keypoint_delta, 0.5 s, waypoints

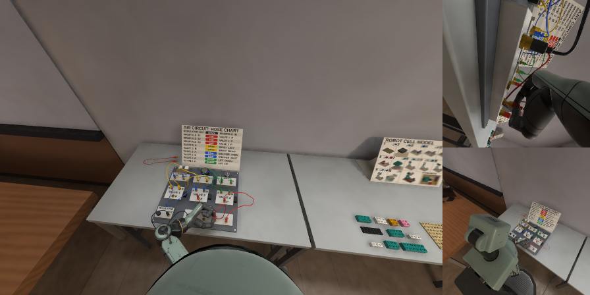R -26 818 320, 95 32 -8, 10 -6 99, 0, tips 21 41 129, 25 66 131, 8 54 76, -13 52 67. Base. Head 3 44. Camera 889, 0 70 72, 100 0 0

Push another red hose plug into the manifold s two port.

R501509501500501500500501500t502514494i503486492m500500500r500499499 B501500500
